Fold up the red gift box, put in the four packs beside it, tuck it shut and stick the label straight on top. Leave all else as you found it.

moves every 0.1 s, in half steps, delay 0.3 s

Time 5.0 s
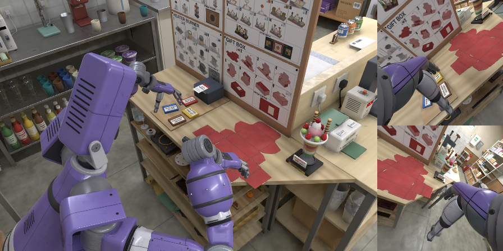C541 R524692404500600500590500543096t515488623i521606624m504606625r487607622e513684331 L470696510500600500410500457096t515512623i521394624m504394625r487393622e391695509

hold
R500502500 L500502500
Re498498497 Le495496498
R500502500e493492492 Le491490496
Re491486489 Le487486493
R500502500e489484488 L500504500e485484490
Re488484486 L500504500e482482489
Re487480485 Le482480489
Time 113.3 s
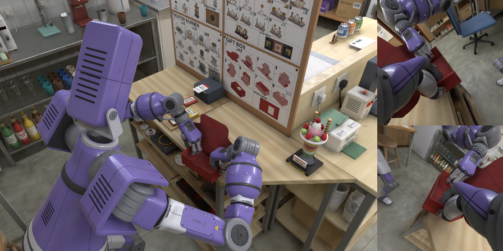C541 R521726439500600500431500572000t512542623i521557624m504558625r490543556e523698356 L494725468500600500435500576013t516466623i523438624m506438624r490457556e412696502

hold
L500508500t500487496i500505499m500503499
R503504501 L492506498500494500500t502475490i498511496m499508496r500500501
R503500501t509535480m501480488 L485506497500490500500t504465483i497517494m499513494
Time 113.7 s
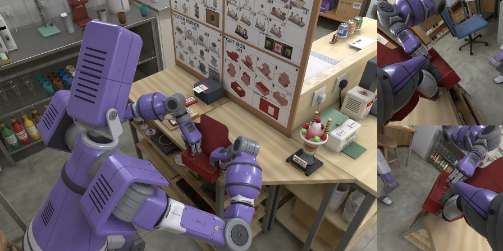C541 R521726439500600500431500572000t512542623i521557624m504558625r490543556e523698356 L494726468500600500438500579013t516466623i523438624m506439623r490457556e412696502

L485506497498492501500m499514493r499500500
L492504498i498519493m500515493
R500502500 Lt505468483i498518493m500514493
R501502502 L502500499i498516493m500512495r500499499
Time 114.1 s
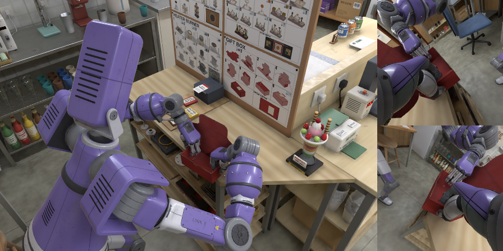C541 R521725439500600500431500572000t513542623i521557624m505558625r490543556e523698356 L492726468501600500434500576006t515462622i522440624m505442622r490457557e409697502

R508502507 L512498509500504500500
R514502513500502500500 L524498519500508500500
R519500517 L532500524500510500500
R521500518 L532500524500510500500
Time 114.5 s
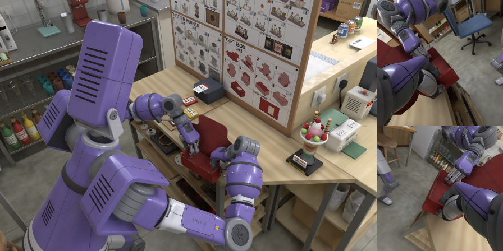C541 R522726439500600500431500573000t513542623i521557624m505558625r490543556e523698357 L493726469500600500435500576000t516459622i522443623m506445622r489457556e410696502

R520500519 L532500524500508500500
R519500517 L532500524500508500500
R519500517 L532500524500510500500
R520502519 L534500524502510499500
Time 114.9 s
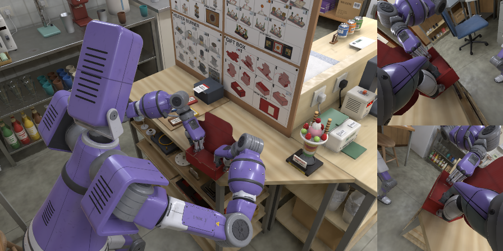C541 R526726443500600499432500573000t513542623i522557624m505557624r490543556e524697361 L499726474500600500440500580000t516459622i522443623m506445622r489456556e417695501

R520502519 L530500520502508499500
R518500515 L526500518500506500500
R510500510 L519500513500506500500
R504502507 L511500508
